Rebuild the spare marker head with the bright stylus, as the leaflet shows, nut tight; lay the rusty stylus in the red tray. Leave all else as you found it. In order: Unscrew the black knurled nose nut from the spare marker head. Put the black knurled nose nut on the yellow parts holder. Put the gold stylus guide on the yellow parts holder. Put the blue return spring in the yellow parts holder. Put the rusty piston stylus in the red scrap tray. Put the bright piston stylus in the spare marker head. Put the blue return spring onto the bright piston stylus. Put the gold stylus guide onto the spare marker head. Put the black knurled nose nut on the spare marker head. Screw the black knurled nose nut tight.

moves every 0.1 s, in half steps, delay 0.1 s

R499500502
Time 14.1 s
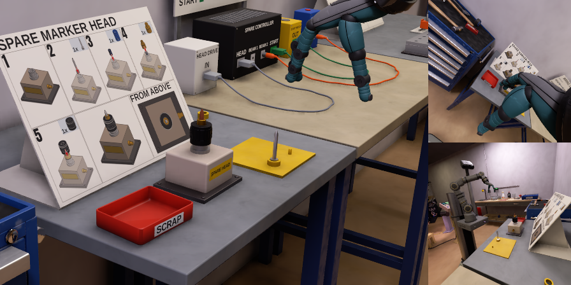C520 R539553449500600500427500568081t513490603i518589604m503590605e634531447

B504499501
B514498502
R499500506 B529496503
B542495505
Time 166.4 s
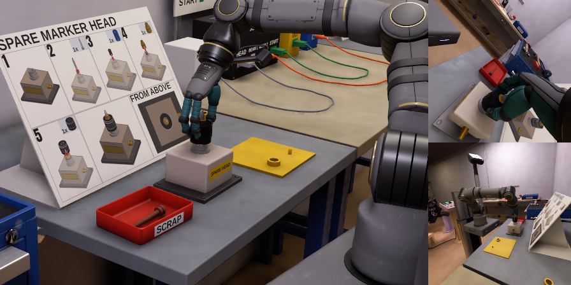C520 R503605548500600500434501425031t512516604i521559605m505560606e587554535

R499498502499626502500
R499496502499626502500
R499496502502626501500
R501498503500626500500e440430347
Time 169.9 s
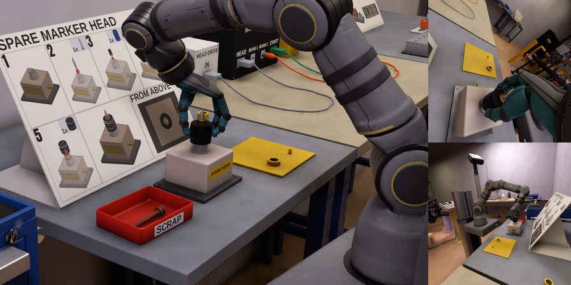C520 R503605549500600500593500536036t513513605i520562606m504562605e539540492

R499498502500374500500t500498500i500507500m501506500
R499498502500374500500i500505500m501504500
R499498502502374501500t500501500i500501500
R500498500502374501500
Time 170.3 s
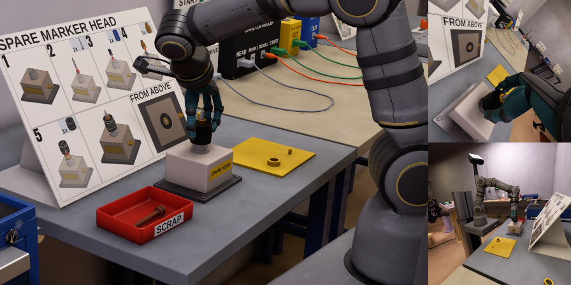C520 R503605549501600500542500591044t513511605i520568606m505567605e555531487

R498498499499376502500
R500498500499378502500
R499498502499380502500
R501498503501388503500
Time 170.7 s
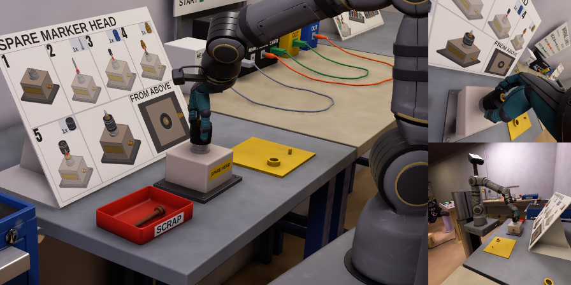C520 R503605548501600499468501595043t513511605i520567606m505567605e574527487

R498498503501398503500e545504527
R498496506501404503500
R500496504502400501500
R500496504500392500500e562536611
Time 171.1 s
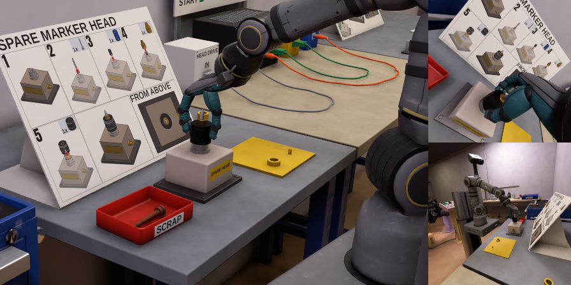C520 R503605548500600500418500557043t513511605i520567606m505567605e583528491

R499500502500382500500
R499506502498376499500
R500508500498374499500
R500504500500374500500
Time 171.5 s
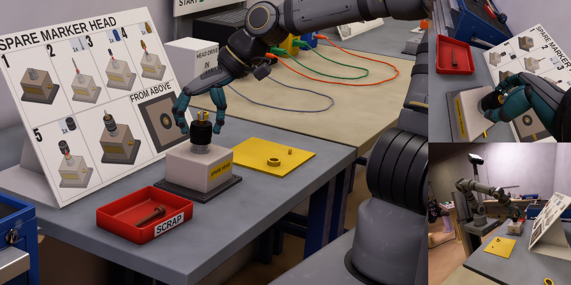C520 R503604548500600500401500490043t513511605i520567606m505567605e594537513

R500502500500376500500
R500502500500376500500
R502502501500376500500
R502500501500374500500
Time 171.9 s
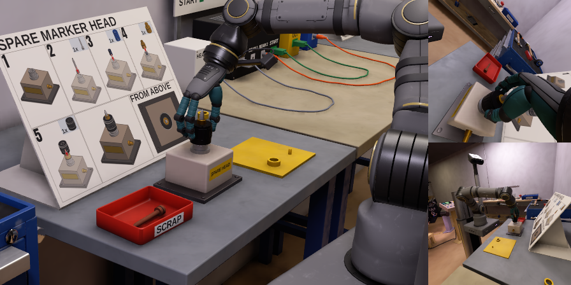C520 R503605548500600500435500424043t513511605i520567606m505567605e589553534

R502498501501374498500
R500496500501382498500
R500496500501418498500
R500496500500458500500
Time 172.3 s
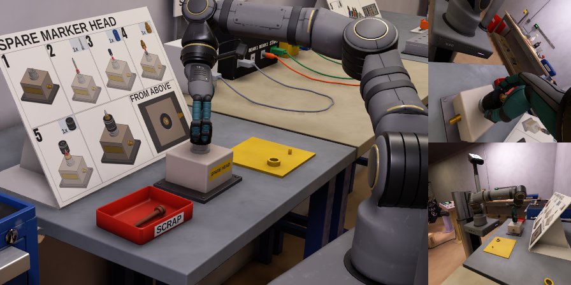C520 R503605548500600499504499400043t513511605i520567606m505567605e571564541

hold
hold
hold
hold
hold
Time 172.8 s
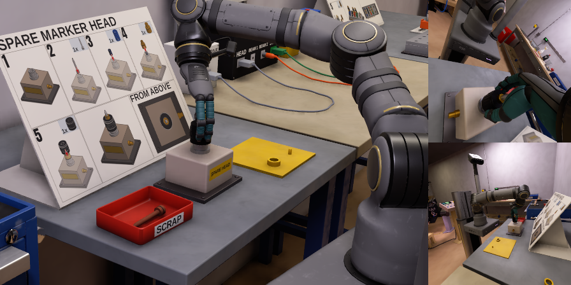C520 R503605548500600499515499401043t513511605i520567606m505567605e567565541

hold
R503498499
hold
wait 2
R499500502500502500500t500503500i500497500m500497500
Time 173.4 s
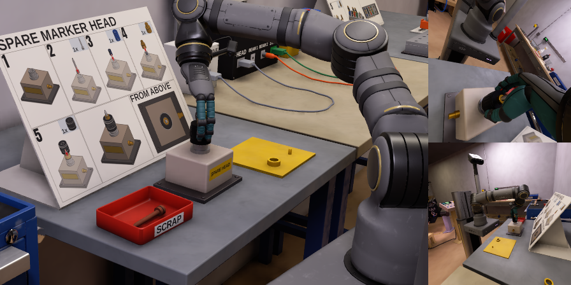C520 R503605548500600500515500401043t513511605i520567606m505567605e567565541

R500500500500504500500t500505500i500495500m500495500
R500498500500510500500i500495500m500495500
R500498500500516500500t500505500i500494500m500495500
R500498500500534500500t500499500i500494500m500495500e525484497
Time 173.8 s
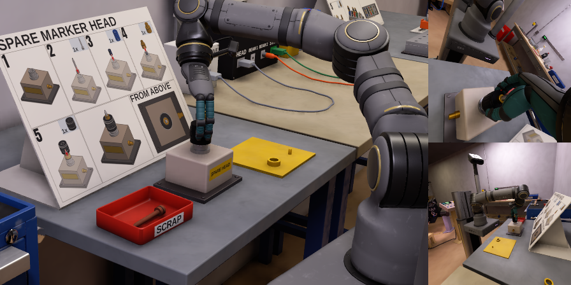C520 R503605548500600500511500401036t513514605i520563606m505563605e568565541

R500500500500554500500t500499500i500494500m500495500
R500500500500582500500t500505499i499498499m500499499
R499500502500606500500t501513498i499496499m500498499
R499498502500620500500t502519496i499494498m500495498
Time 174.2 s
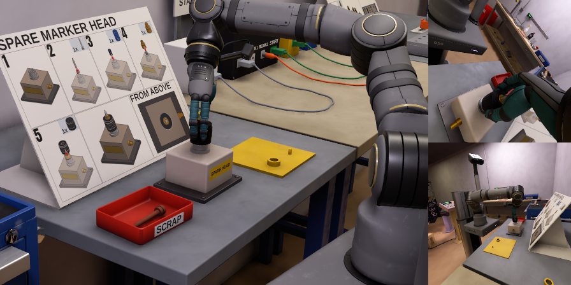C520 R503605548500600500475500403034t512513605i520559606m505560605e575561540

R499498502500626500500t502518496i499493498m500493498
R499498502499626502500t502518496i499491498m500492498e579420418
R499498502499626502500
R499496502499626502500
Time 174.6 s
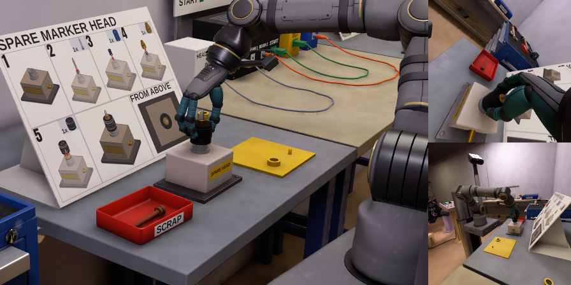C520 R503605548501600500415500447031t512516604i521559605m506561605e591551532

R499496502500626500500t503517496
R499496502502624501500
R501496503502622501500e440426347
R501500503500614500500
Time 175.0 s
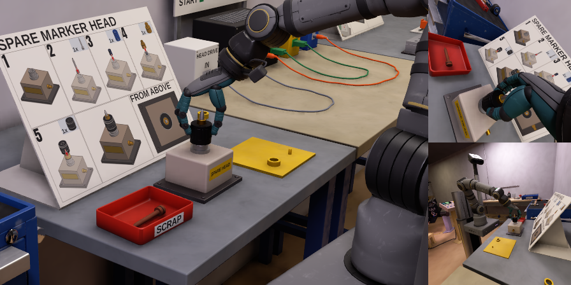C520 R503605548500600500402500520031t513517604i521559605m506561606e592534508

R501502503499604502500i498491498m499491497
R501502503499600502500t502515497i498492498
R501502503500600500500t502511498i498493498m499493497
R501502503500604500500t502513498
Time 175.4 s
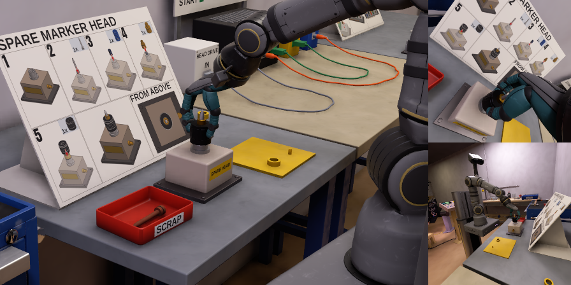C520 R503605548500600500434500575031t513517604i521560605m505561605e581527489

R502500504500612500500t501515497i498491498m500492497
R503500502502620501500t501516496m500491497
R503500502503626499500
R503500502501628498500m500492498
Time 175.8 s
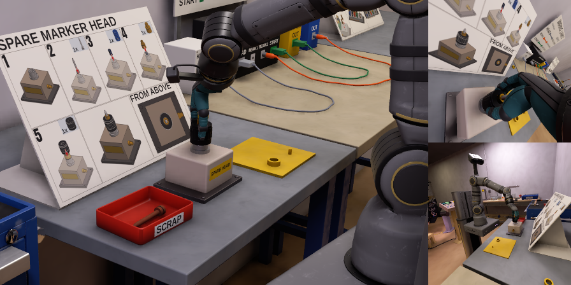C520 R503605549500600499495501600031t514517604i520560605m505561605e572527487

R503500502501628498500e389530502
R504500500500628500500
R504500498500626500500
R504500498498626499500
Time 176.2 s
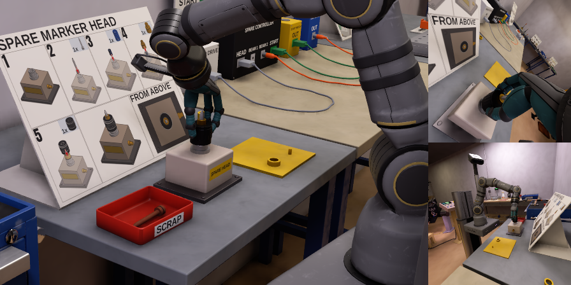C520 R503605549499600500566500575031t514516604i520559605m505560605e554532488

R502500497498626499500
R501500498498622499500
R501500498498588499500
R501500498498546499500
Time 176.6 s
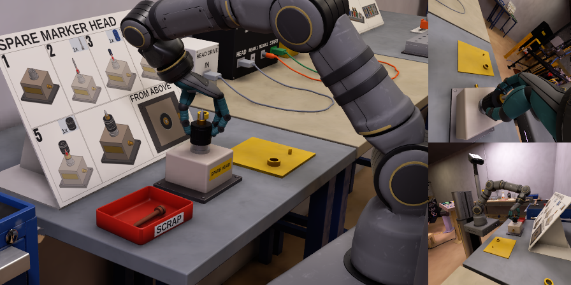C520 R503605549500600501600500510031t513516604i520559605m505560605e538541493

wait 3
R502500501500500500500
hold
Rt500518497
hold
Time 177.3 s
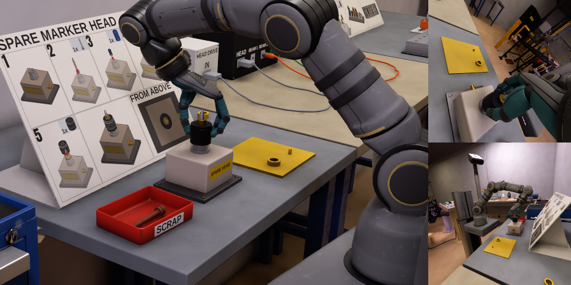C520 R504605549501600501600499497031t513515604i520558605m505559605e535544496

R500500500499498502500t501512498i500496499m500496499
R499498497499492502500t501503500i500499500m500499500
R499498497497482501500t501499500i500501500m500501500
R499498497497460501500t500499500i500502500m500502500
R499498497499436502500t499498500i500502500m500502500
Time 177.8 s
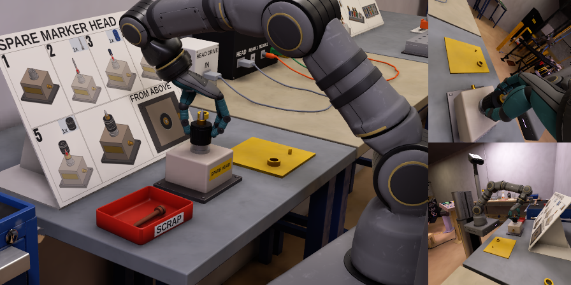C520 R504605549500600500600500504034t513513604i520559605m505560605e536544495

R500496500500408500500t499498500i500503500m500503500
R500496500500390500500t499496499i500504500m500504500
R499498502500378500500t500497500
R499498502500374500500t500499500i500504500m500503500
